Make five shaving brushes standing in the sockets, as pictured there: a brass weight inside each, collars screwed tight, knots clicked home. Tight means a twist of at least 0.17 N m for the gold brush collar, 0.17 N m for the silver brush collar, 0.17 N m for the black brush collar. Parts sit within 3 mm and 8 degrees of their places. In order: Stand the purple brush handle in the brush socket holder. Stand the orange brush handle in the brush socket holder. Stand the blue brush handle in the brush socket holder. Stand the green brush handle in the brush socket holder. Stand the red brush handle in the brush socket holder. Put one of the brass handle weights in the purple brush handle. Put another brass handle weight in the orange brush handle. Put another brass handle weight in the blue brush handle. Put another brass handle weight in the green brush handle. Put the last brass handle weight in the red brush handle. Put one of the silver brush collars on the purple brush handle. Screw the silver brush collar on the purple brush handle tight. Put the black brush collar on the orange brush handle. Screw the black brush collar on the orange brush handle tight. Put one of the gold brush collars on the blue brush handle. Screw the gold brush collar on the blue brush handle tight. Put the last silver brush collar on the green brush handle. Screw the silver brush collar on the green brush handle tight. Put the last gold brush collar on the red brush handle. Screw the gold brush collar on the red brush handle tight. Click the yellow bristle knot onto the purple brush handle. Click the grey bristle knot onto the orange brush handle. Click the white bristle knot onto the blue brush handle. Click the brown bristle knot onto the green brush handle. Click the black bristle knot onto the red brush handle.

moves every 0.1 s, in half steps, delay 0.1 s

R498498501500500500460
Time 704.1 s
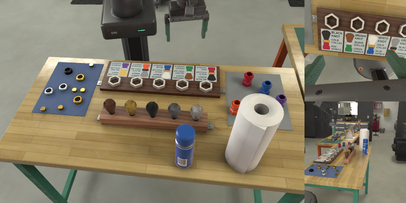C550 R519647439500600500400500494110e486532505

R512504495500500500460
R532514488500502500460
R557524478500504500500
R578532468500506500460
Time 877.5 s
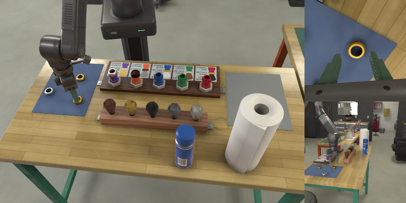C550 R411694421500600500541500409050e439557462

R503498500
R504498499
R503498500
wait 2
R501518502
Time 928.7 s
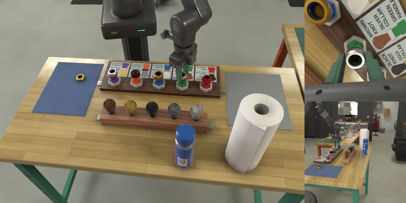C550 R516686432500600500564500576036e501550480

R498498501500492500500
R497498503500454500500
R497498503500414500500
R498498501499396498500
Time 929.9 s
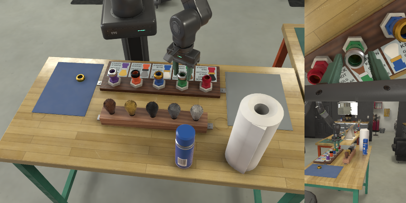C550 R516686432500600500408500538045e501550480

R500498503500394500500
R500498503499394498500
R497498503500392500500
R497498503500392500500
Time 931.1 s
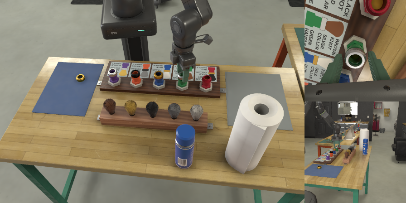C550 R516686432499600500549501413045e501550481

R498498501500392500500
R498500501500392500500
R498500501500392500500
R498498501500392500500
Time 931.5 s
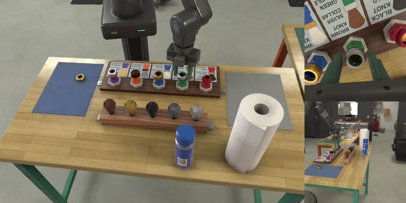C550 R516686432500600500597500476045e501550480

R500498503500400500484
R498498501499434498500
R497498503499472498500
R497498503
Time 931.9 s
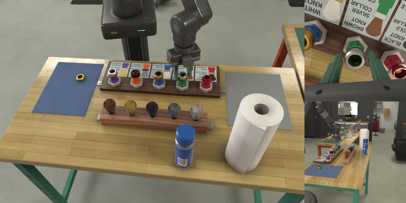C550 R516686432500600500593500536044e501550481

hold
hold
R498498501500500500493
R498498501500500500504
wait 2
R500498503500546500500
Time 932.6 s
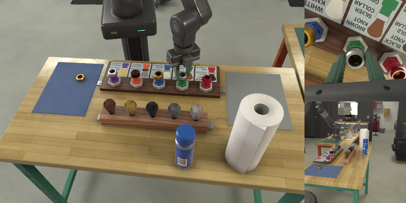C550 R516686432500600500593500537035e501550480

R500498503500592500500
R498498501500606500500
R498498501500608500500
R498498501499610498500
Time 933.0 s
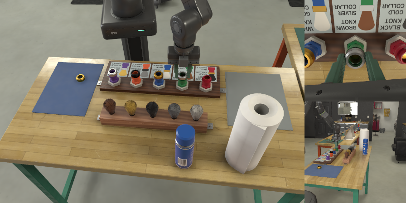C550 R516686432499600500599501483035e501550480

R497498503499608498500
R498498501500608500500
R498498501500608500500
R498498501500608500500
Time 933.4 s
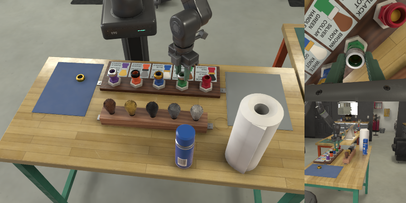C550 R516686432500600500554500416035e501550480

R498498501500608500500
R498498501500608500500
R498498501500610500500
R497498503498610501500
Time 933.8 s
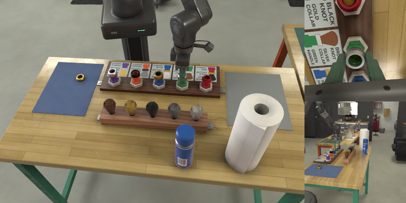C550 R516686432500600501475501403035e501550480

R497498503498608501500
R497498503500608500500
R497498503500608500500
R497498503500608500500
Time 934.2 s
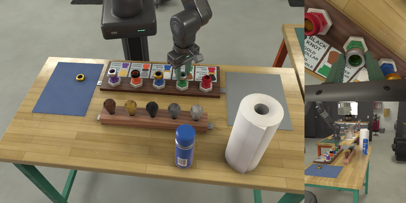C550 R517686432500600500407500463035e501550480

R497498503500608500500
R497498503500608500500
R497498503501608502500
R497498503501608502500
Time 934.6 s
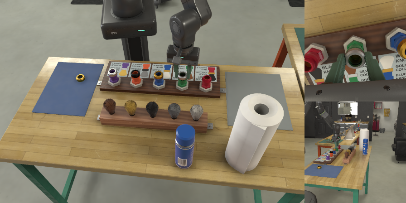C550 R516686432501600500410501543035e501550480

R497498503500610500500
R497498503500610500500
R497498503500608500500
R497498503500608500500
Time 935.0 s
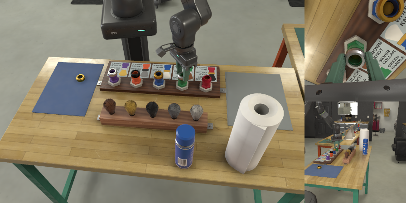C550 R516686432500600499471501596035e501550481

R497498503500608500500
R498498501503608500500
R498498501503600500510
R498498504500562500500
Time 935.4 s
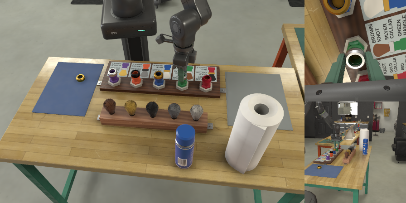C550 R516686432500600500550500586035e501550480

R498498504500522500500
R498498504500504500500
hold
R498498501
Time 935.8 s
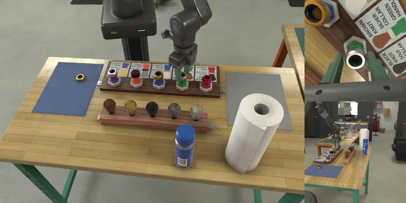C550 R516686432500600500566500575045e501550481

R499498498500492500500
R498500501500454500500
R498500501500414500500
R498498501500396500500
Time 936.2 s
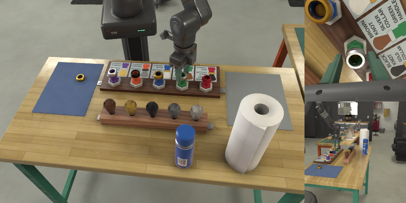C550 R516686432500600500553500585045e501550480

R498498501500392500500
R497498503500392500500
R497498503500392500500
R498498501500392500500
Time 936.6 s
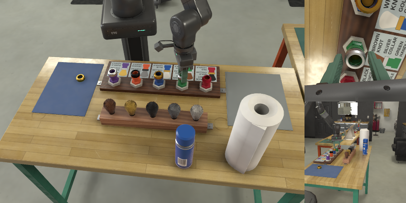C550 R516686432500600500466500594045e501550480

R500498503500392500500
R500498503500392500500
R498498501500392500500
R498498501500392500500
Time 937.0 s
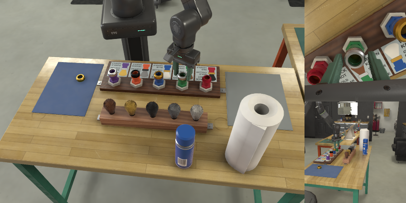C550 R516686432500600500412500548045e501550480

R498498501500394500500
R498498501500394500500
R497498503500392500500
R497498503500392500500
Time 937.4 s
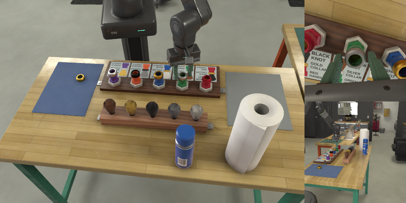C550 R516686432500600500405500468045e501550480

R498498501500392500500
R498498501500392500500
R498498501500392500500
R498498501500392500500
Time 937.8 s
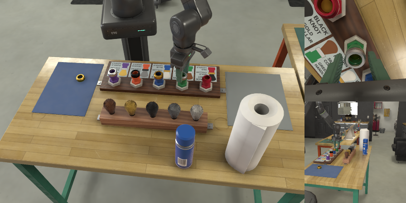C550 R516686432500600500459500409045e501550480

R498498501500392500500
R498498501500392500500
R498498501499392498500
R500500503499394498500
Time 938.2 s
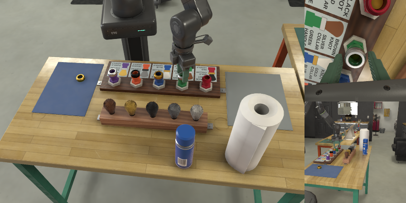C550 R516686432500600500549501413045e501550480

R497498503500394500500
R497498503500392500500
R498498501500392500500
R498498501500392500500
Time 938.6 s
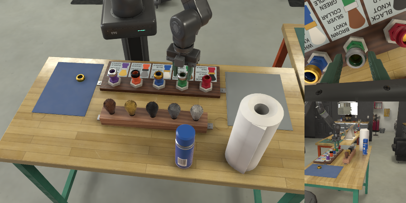C550 R516686432500600500597500476045e501550480

R498498501499400498484
R498498501499434498500
R497498503500472500500
hold
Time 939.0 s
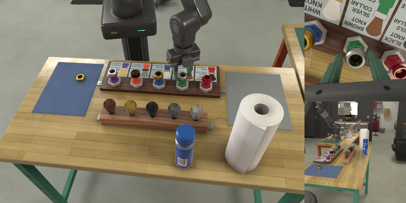C550 R516686432500600500593500536035e501550480

hold
hold
R500498503500500500493
R500498503500500500504
hold
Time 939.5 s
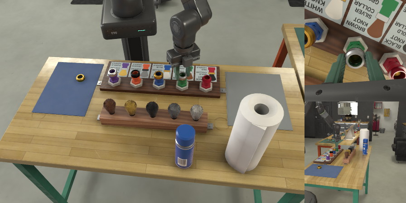C550 R516686432500600500593500537035e501550480

hold
R498498501500546500500
R498498501500592500500
R498500501499608498500
R498500501499608498500
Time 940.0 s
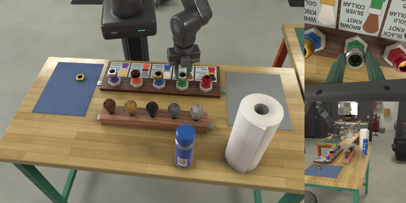C550 R516686432499600500600501493035e501550480

R498500501500608500500
R498500501500608500500
R498500501500608500500
R498498501500608500500
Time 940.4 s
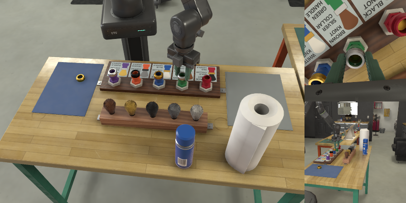C550 R516686432499600500570501429035e501550480

R498498501499608498500
R498498501499608498500
R498500501500610500500
R498500501500610500500
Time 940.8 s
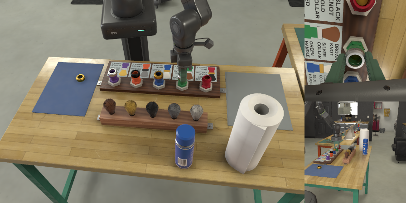C550 R516686432500600500484500401035e501550480

R498500501500608500500
R497498503500608500500
R497498503500608500500
R497500503500608500500
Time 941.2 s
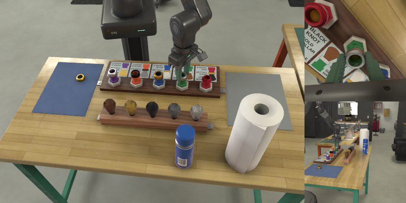C550 R516686432501600500417501445035e501550480

R497500503501608502500
R497498503501608502500
R497498503500608500500
R497498503500608500500
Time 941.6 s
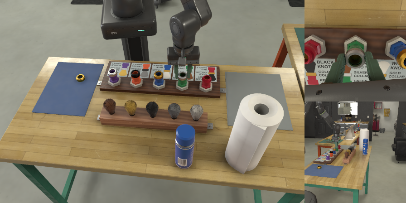C550 R517686432501600500403501524035e501550480

R497498503501608502500
R497500503501608502500
R497500503501608502500
R497498503500610500500
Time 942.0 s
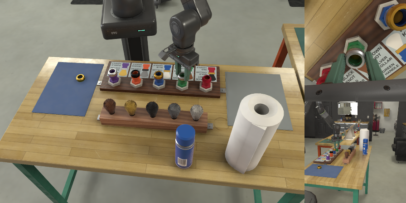C550 R516687432500600500443500582035e501550480

R498498504500610500500
R498500504501608502500
R497500503503608500500
R497498503502600499510
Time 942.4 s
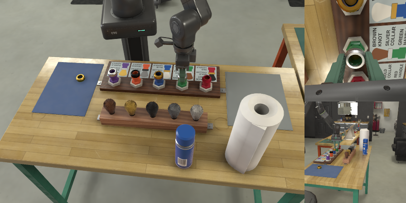C550 R516687432500600499522501597035e501550480

R498498504500562500500
R500498503500522500500
hold
R497500500500492500500
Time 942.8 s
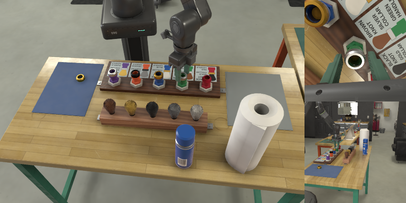C550 R516686432500600500566500575045e501550480

R498500501500454500500
R498498501500414500500
R498498501500396500500
R498498501500392500500
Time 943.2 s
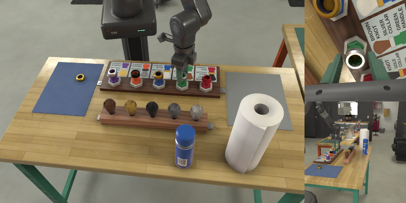C550 R516687432500600500536500593045e501550480

R498498501500392500500
R497498503500394500500
R497498503500394500500
R500498503500392500500
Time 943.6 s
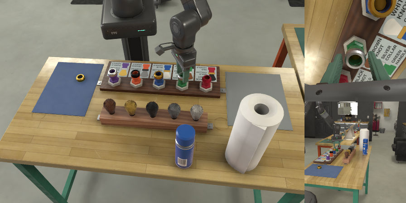C550 R516687432500600500448500585045e501550480

R500498503500392500500
R498498501500400500484
R498498501500436500500
R498498501500472500500
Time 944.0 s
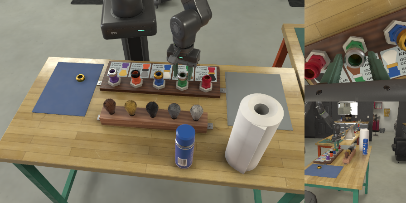C550 R516687432500600500405500532045e501550480

hold
hold
hold
R497498503499500498492
hold
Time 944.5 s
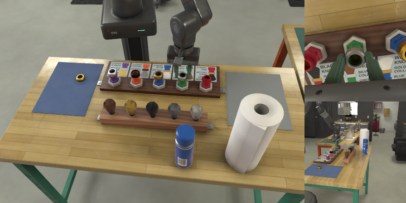C550 R516687432500600500402500520035e501550480

hold
hold
R498498501500546500500
R498498501500592500500
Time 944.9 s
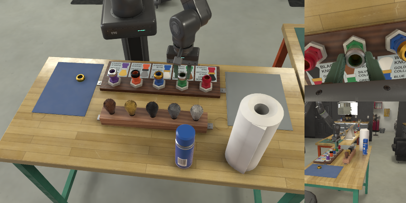C550 R516687432500600500402500520035e501550480

R498500501500606500500
R498500501500606500500
R498498501500608500500
R498498501500606500500
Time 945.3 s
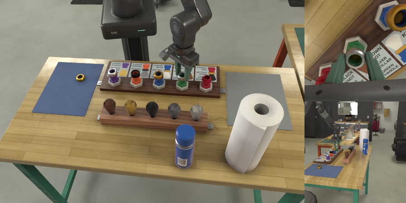C550 R516687432500600500450500587035e501550480

R497498503500592500500
R497498503500578500500
R497498503500566500490
R498498501500552500490
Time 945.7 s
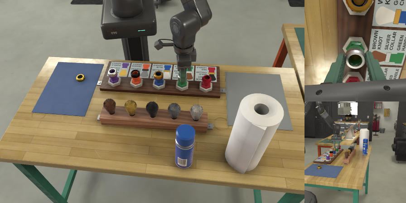C550 R516687432500600500512500599036e501550480

R498498501500530500500
R500498503500512500500
hold
hold
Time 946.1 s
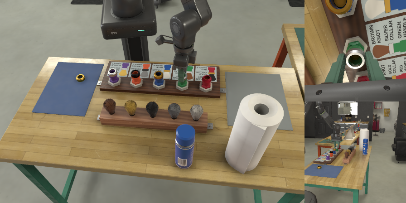C550 R516687432500600500529500596035e501550480

R498498501499504498504
hold
R498498501500504500500
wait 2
R498498501500504500515
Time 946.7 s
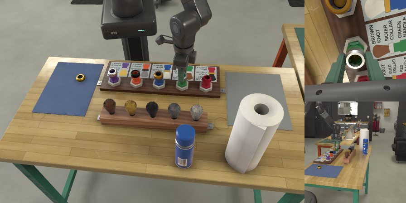C550 R516687432500600500529500596035e501550480

hold
hold
hold
R495488504
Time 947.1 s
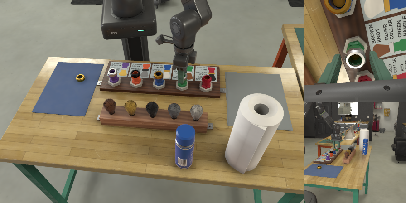C550 R516687432500600500531500595050e501550480

R493468504500496500500
R478456505500490500500
R457462511500482500500
R432476516500474500500
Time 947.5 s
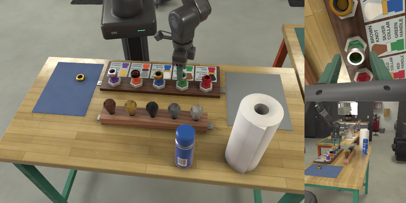C550 R513680433500600500526500597050e496545484

R412490517500468500500
R403498519500466500500
R400502522500464500500
R400502522500464500500
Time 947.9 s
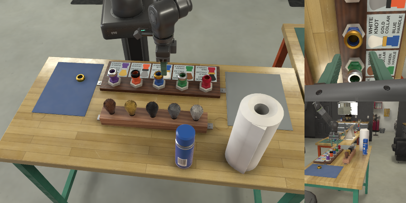C550 R494678436500600500501500600050e485541485

R402504520498464501500
R402504520498464501500
R400502522500464500500
R400502522500464500500
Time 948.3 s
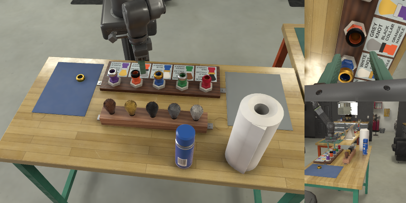C550 R475679440500600500477500597050e477539484

R402502520500464503500
R402502520500464503500
R402504520500464500500
R402506520500464500500
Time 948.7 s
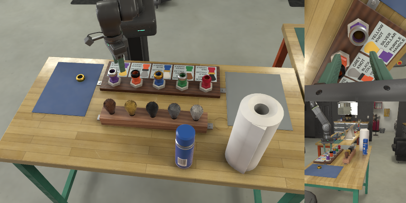C550 R450680444501600500449500586050e461538482

R403510519500464503500
R406518519500464503500
R409530519501464502500
R411540518501464502500
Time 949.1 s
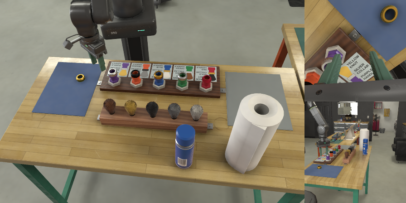C550 R429683448501600500427501569050e448541479

R415544517498464501500
R426538515498470501500
R447528511501478502500
R470516507501486502500
